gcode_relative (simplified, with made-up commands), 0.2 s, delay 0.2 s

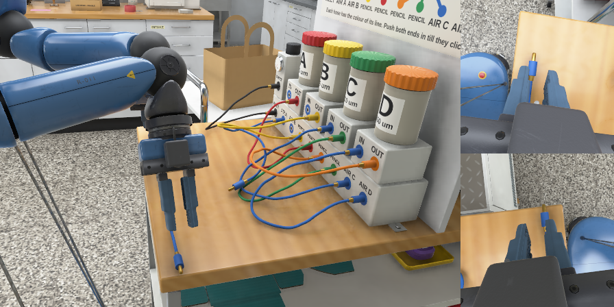R 356 -234 65, 4 -53 -85, -100 -6 -1, 21. L 352 172 58, 3 53 -85, 100 -4 0, 21. Base. Camera 286 -693 415, 26 85 -46, 96 -27 5

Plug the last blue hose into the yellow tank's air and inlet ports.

T1 G91 G1 X-0.5 Y-0.1 Z-0.6 A-0.1 B0.0 C-0.3 S21.0
T2 G91 G1 X-0.4 Y0.1 Z-0.6
